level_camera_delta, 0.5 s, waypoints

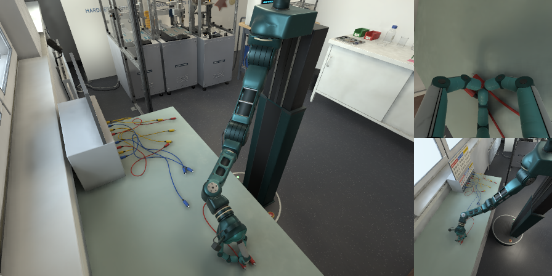R 125 785 304, 30 81 -51, -41 59 70, 9, tips 0 -13 136, 11 6 136, -11 6 136. Base. Camera 792, 1 64 76, 100 -2 0

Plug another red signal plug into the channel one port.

R498492501500500501491t500514491i482490486m518490486 B500500500
